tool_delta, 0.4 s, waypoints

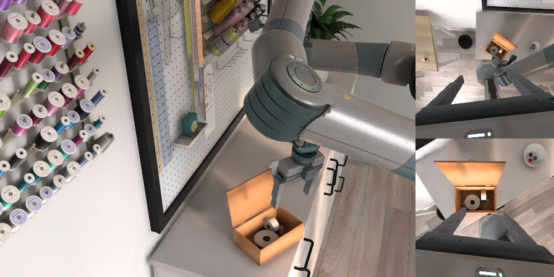R 212 862 1025, -10 98 18, 88 0 48, 110. L 167 498 913, 0 100 0, 21 0 98, 128. Camera 1059, -2 53 85, 100 5 0

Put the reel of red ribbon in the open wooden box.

R500501499499500500500 L500500500500500500500
